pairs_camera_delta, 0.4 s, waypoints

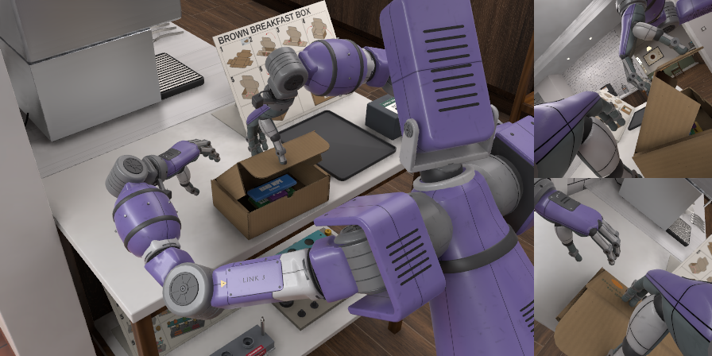R 4 -52 1295, 20 90 39, -60 -20 77, 83, tips 15 -2 125, 21 96 125, 4 96 125, -13 96 122. L -143 -10 1345, 40 40 83, -47 86 -19, 74, tips 15 -2 125, 21 -91 125, 4 -91 126, -13 -91 121. Base. Camera 1783, -2 -80 -60

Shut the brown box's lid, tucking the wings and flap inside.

R: position x=+1 y=+4 z=+2 rotation rx=+3.4 ry=-1.6 rz=+2.0 grip=-7 thumb thumb_x=+0 thumb_y=+6 thumb_z=+1 index index_x=+0 index_y=-4 index_z=+1 middle middle_x=+0 middle_y=-2 middle_z=+0 ring ring_x=+0 ring_y=-1 ring_z=+0 | L: position x=+14 y=+22 z=+47 rotation rx=-22.3 ry=-22.5 rz=+1.4 grip=-1 thumb thumb_x=+0 thumb_y=+0 thumb_z=+0 middle middle_x=+1 middle_y=+0 middle_z=+0 ring ring_x=+0 ring_y=+0 ring_z=+0
